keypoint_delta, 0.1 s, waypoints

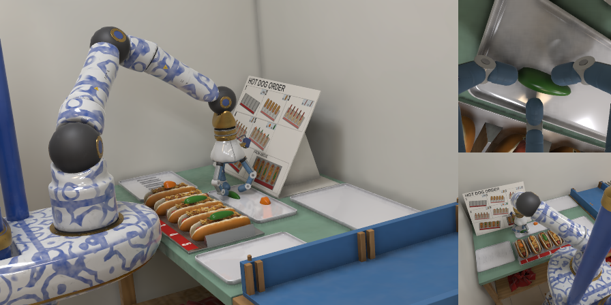R -48 597 1925, 1 100 0, 41 0 -91, 35, tips 0 -26 133, 22 13 133, -22 13 133. Base. Camera 609, -2 24 97, 100 9 0

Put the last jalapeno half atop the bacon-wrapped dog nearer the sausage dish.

R500492500502500496498500504t500500501i499499500m499500500 B500500500
